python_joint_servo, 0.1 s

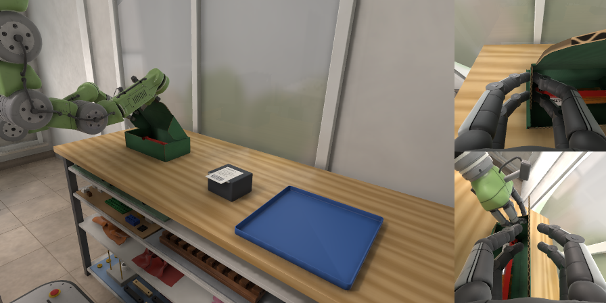R joints -4 1 58 53 83 -95 19, 630 36 242, 34 82 -46, 80 0 60, 24, tips 18 -20 146, 18 19 147, -18 20 147, -18 -20 146. L joints -7 -9 31 93 14 -69 113, 650 144 152, 84 -3 -55, -5 -100 -3, 0, tips 19 8 145, 18 -5 145, -18 -6 145, -18 8 146. Torso joints 735. Base. Camera -180 -1052 508, 75 56 -36, 61 -79 3
right.servo_j([-0.062, 0.022, 1.008, 0.930, 1.440, -1.655, 0.323])
right.gripper.move(0.024)
right.move_thumb(0.018, -0.020, 0.146)
right.move_index(0.018, 0.019, 0.147)
right.move_middle(-0.018, 0.020, 0.147)
right.move_ring(-0.018, -0.020, 0.146)
left.servo_j([-0.128, -0.163, 0.548, 1.625, 0.237, -1.197, 1.967])
left.gripper.move(0.000)
left.move_thumb(0.019, 0.008, 0.145)
left.move_index(0.018, -0.005, 0.145)
left.move_middle(-0.018, -0.006, 0.145)
left.move_ring(-0.018, 0.008, 0.146)
torso.move(0.735)
base.move(0.000, 0.000, 0.000)

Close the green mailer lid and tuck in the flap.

right.servo_j([-0.061, 0.021, 1.008, 0.931, 1.441, -1.655, 0.323])
right.gripper.move(0.018)
right.move_thumb(0.018, -0.017, 0.146)
right.move_index(0.018, 0.015, 0.147)
right.move_middle(-0.018, 0.015, 0.147)
right.move_ring(-0.018, -0.016, 0.147)
left.servo_j([-0.128, -0.163, 0.546, 1.625, 0.235, -1.192, 1.963])
left.move_thumb(0.019, 0.000, 0.141)
left.move_index(0.018, 0.006, 0.139)
left.move_middle(-0.018, 0.004, 0.141)
left.move_ring(-0.018, -0.004, 0.140)
